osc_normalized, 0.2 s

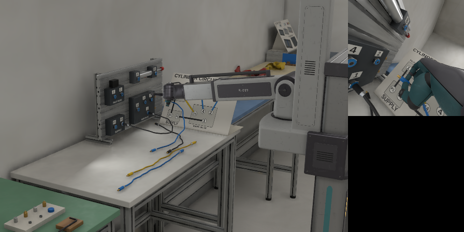R 752 -219 142, 31 -46 -83, 20 -82 53, 0, tips 19 37 103, 19 58 105, 7 33 70, -8 29 64, -17 31 56. Base. Camera -485 2124 809, 44 -86 -27, -89 -46 0

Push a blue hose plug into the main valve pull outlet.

[0.000, 0.000, 0.000, 0.000, 0.000, 0.000, 1.00, 0.000, 0.000, 0.000, 0.000, 0.000, 0.000, 0.000, 0.000, 0.000, 0.000, 0.000, 0.000, 0.000, 0.000, 0.000, 0.000, 0.000, 0.000]
